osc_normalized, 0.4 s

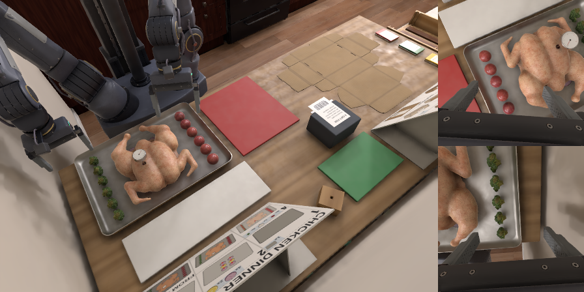R 300 -337 139, 0 0 -100, 0 -100 0, 110. L 367 -4 168, 31 -19 -93, -50 -87 1, 110. Base. Camera 904 -173 742, -50 28 -82, 56 82 -7

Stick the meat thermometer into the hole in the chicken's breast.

[0.000, 0.000, 0.000, 0.000, 0.000, 0.000, -1.00, -0.004, 0.011, -0.001, 0.000, 0.000, 0.000, -1.00, 0.000, 0.000, 0.000]
